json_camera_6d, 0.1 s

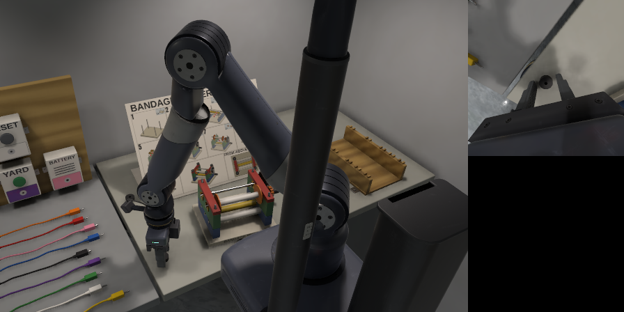R -179 249 1060, -3 81 59, 4 -59 81, 42. Base. Camera 851, 4 -81 -59
{"arm": {"position": [-0.179, 0.249, 1.060], "rotation": [-0.998, -0.054, 0.015, 0.045, -0.587, 0.808], "gripper": 0.042}, "base": [0.000, 0.000, 0.000]}

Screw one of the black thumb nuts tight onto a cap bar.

{"arm": {"position": [-0.179, 0.249, 1.061], "rotation": [-0.998, -0.054, 0.015, 0.044, -0.587, 0.808], "gripper": 0.006}, "base": [0.000, 0.000, 0.000]}
